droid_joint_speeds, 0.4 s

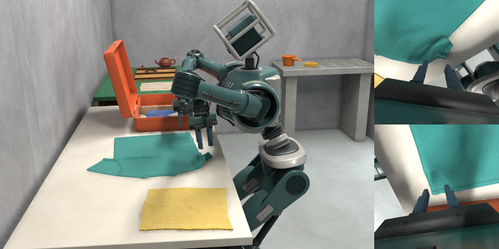R joints 113 58 -110 141 -83 80 -14, 290 -193 60, 0 0 -100, 100 7 0, 38. L joints 116 27 -107 140 -70 77 49, 225 107 67, -9 14 -99, -83 -56 -1, 41. Torso joints 256. Base. Camera 370 1760 688, -4 -95 -31, -100 5 -3

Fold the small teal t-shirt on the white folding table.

[-0.02, 0.05, -0.03, 0.00, -0.04, 0.00, -0.06, 0.65, -0.02, -0.01, -0.02, 0.01, -0.07, 0.01, -0.10, 0.62, 0.000, 0.000, 0.000, 0.000]
